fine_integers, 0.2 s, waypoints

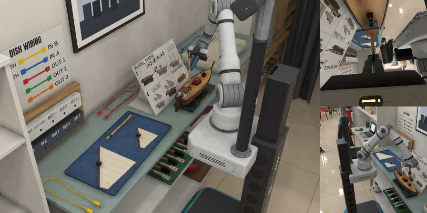R 389 -225 241, -2 85 -52, -100 0 4, 7. Base. Camera -425 1306 1224, 45 -68 -58, -83 -55 0
38852,-22509,24109,-15929,16262,9343,741,0,0,0

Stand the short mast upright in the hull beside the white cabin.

38576,-22865,21409,-16034,15748,9438,0,4,-1,0
